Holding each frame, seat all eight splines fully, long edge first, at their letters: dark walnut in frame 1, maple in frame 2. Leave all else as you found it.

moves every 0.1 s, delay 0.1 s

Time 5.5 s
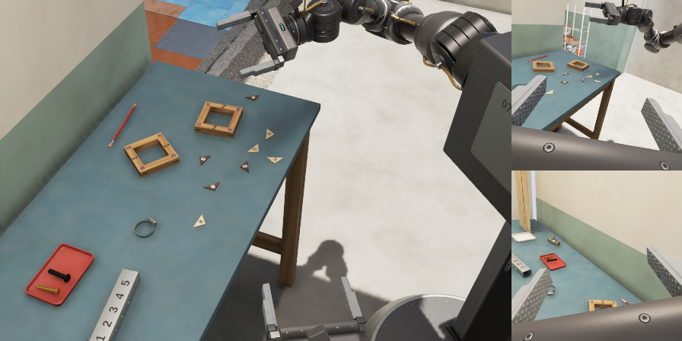C547 R490678496409507458459460582110e588704569 L524695369486507599599505514110e601694293

hold
R500497500 L500497500
R500490500e500490500 L500490500e500491500
R500481500e500481500 L500481500e500481500
R501474500e499474500 L501474500e500475500
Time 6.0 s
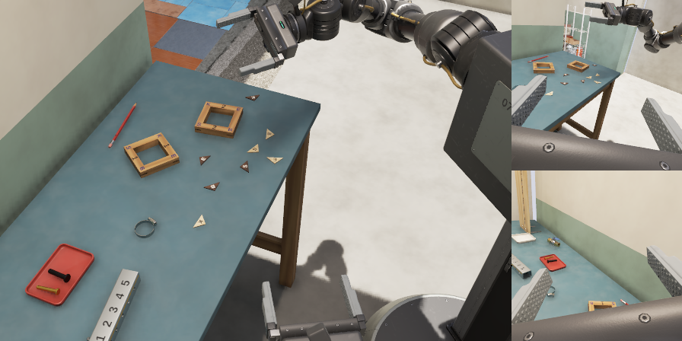C547 R490676496409507458459460582110e588702569 L524693369486507599599505514110e601693293

R501471500e498472501 L501472500e500474499
R501472500e498473501 L500473500e500475499
R500478500e500478500 L500478500e500477500
R500487500e503486498 L500486500e500483501
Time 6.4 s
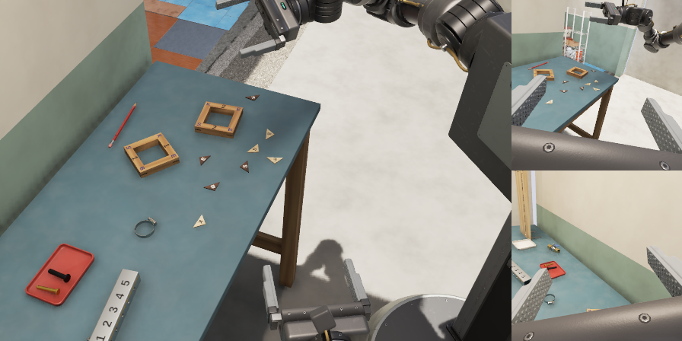C547 R490665496409507458459460582110e587692569 L524682369486507599599505514110e601683293

hold
R500499500
hold
hold
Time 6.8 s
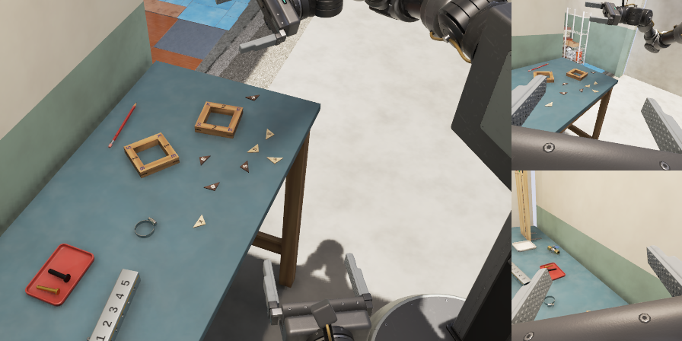C547 R490663496409507458459460582110e588689569 L524680369486507599599505514110e601679293

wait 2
R500500499
R497503498499499499500
R493506497498499498500
R490509495497498496500e492503497
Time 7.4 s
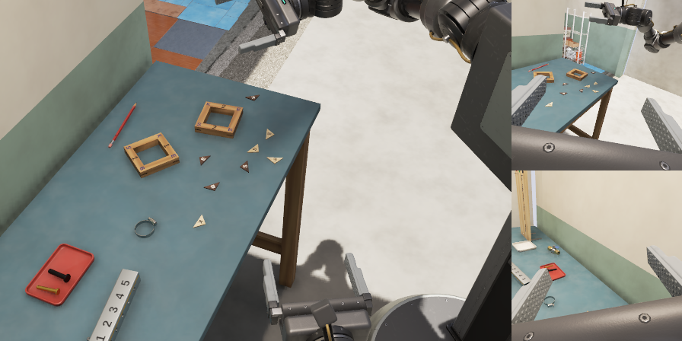C547 R490663496410507458459461582110e587688569 L524680369486507599599505514110e601679293

R487512493496498495500e488504495
R483516491496497494500e485504494
R480520489495496493500e483504494
R478523487495495491500e480503493
